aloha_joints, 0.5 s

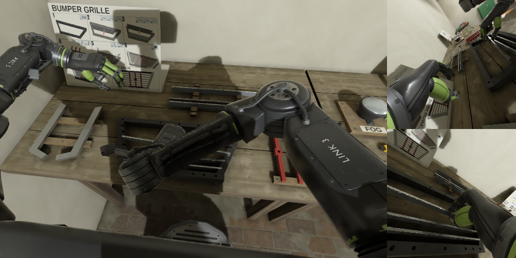R joints 79 -12 -107 106 36 -115 130, 365 102 61, 27 -5 -96, 93 -24 27, 0, tips 10 42 122, 17 54 124, 5 56 125, -10 43 56, -22 42 51. L joints 68 50 -63 44 -45 88 88, 547 339 118, 6 -42 -91, -15 89 -42, 39, tips 15 -20 124, 24 -74 125, 7 -74 125, -10 -40 66, -22 -39 59. Torso joints 448. Base. Head 6 55. Camera 95 11 546, 57 6 -82, 11 -99 0
[1.189, 0.875, -1.096, 0.776, -0.784, 1.535, 1.535, 0.41, 0.015, -0.020, 0.124, 0.024, -0.074, 0.125, 0.007, -0.074, 0.125, -0.010, -0.040, 0.066, -0.022, -0.039, 0.059, 1.378, -0.204, -1.874, 1.856, 0.623, -2.015, 2.273, 0.00, 0.010, 0.042, 0.122, 0.017, 0.054, 0.124, 0.005, 0.056, 0.125, -0.010, 0.043, 0.056, -0.022, 0.042, 0.051, 0.448, 0.000, 0.000, 0.000, 0.106, 0.961]

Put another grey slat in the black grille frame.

[1.189, 0.875, -1.096, 0.776, -0.784, 1.535, 1.535, 0.41, 0.015, -0.020, 0.124, 0.024, -0.074, 0.125, 0.007, -0.073, 0.125, -0.010, -0.040, 0.066, -0.021, -0.039, 0.059, 1.346, -0.210, -1.887, 1.824, 0.608, -2.013, 2.298, 0.00, 0.024, 0.077, 0.101, 0.020, 0.036, 0.116, 0.005, 0.036, 0.113, -0.010, 0.043, 0.055, -0.021, 0.041, 0.052, 0.448, 0.000, 0.000, 0.000, 0.106, 0.961]
